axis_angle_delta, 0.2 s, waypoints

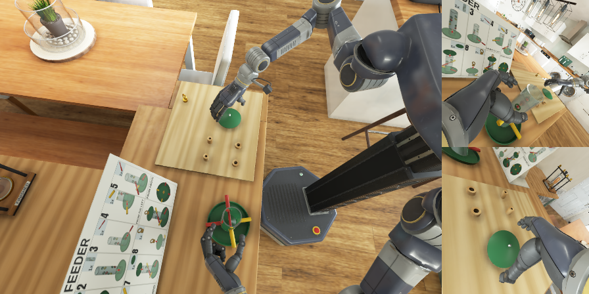R 448 -300 72, 0 0 -100, 87 49 0, 96, tips 15 -21 118, 21 114 119, 4 115 120, -13 116 116, -28 113 96. L 521 178 163, -37 -86 -34, -92 40 0, 72, tips 15 -3 125, 23 -90 126, 6 -91 125, -10 -40 66, -21 -39 60. Base. Camera 560 207 829, -7 -42 -91, -99 10 3

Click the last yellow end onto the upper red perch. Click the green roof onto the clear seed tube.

right position: 0.0 0.1 -2.5; rotation: 0.54 0.84 -0.06 0.1; thumb: 0.0 0.0 0.0; index: 0.0 0.0 0.0; middle: 0.0 0.0 0.0; little: 0.0 0.0 0.0
left position: -0.6 -1.5 -0.6; gripper: 7.2; thumb: 0.0 0.0 0.0; index: 0.0 0.0 0.0; middle: 0.0 0.0 0.0; ring: 0.0 0.0 0.0; little: 0.1 0.1 0.0
base: 0.0 0.0 0.0
